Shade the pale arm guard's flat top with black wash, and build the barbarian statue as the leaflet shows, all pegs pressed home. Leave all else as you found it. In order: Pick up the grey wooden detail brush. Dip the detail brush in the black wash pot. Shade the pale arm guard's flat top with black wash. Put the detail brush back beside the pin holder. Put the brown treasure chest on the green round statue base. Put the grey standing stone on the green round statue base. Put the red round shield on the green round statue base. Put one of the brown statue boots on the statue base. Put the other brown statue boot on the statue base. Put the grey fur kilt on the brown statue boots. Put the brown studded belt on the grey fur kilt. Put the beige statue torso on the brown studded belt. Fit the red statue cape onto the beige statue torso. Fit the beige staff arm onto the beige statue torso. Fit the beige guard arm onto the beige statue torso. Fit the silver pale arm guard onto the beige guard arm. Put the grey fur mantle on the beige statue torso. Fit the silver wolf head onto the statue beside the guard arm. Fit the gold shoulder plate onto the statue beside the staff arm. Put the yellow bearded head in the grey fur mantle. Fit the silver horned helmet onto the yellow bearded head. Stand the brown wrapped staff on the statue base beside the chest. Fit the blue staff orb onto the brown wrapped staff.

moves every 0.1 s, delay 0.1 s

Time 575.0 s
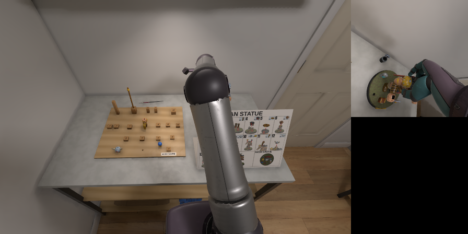C548 R545636430528596496520498598026t515518624i515575625m506544574r490541564l478540557e515556322

R497486499
R495476500500499500500r500499501
R493471499500498500500r500499501
R486476496500496500500
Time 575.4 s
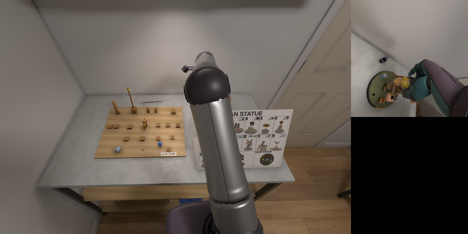C548 R544631430528596496520498598026t515518624i515575625m506543574r490541565l478540559e515554320

R478487492500494500500
R465501488500492500500
R454511484500490500500
R445518480499488500500
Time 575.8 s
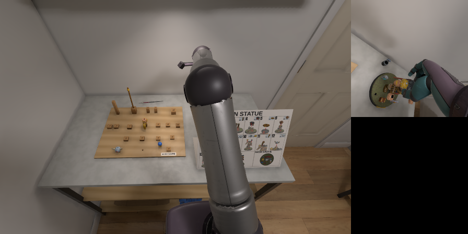C548 R535627428528596498513498599026t515518624i515575625m506543574r490540566l478540559e513551316

R440520478499486501500
R438522477499486501500
R438523476500486501500
R437523476500486501500
